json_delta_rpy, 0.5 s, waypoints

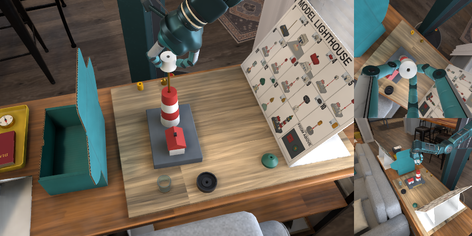R 170 -496 291, -24 29 -93, 75 66 1, 30, tips 0 -39 153, 14 8 155, -13 7 154. Base. Camera 343 -1026 792, -18 57 -80, 96 29 -1

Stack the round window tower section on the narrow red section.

{"arm": {"position": {"x": 0.5, "y": 0.5, "z": -63.0}, "grip": 0.10, "thumb": {"thumb_x": 0.0, "thumb_y": 8.4, "thumb_z": -2.0}, "index": {"index_x": -3.5, "index_y": -2.3, "index_z": -1.5}, "middle": {"middle_x": 4.9, "middle_y": -2.9, "middle_z": -2.3}}, "base": {"forward": -0.1, "left": 0.0, "turn_left": 0.0}}
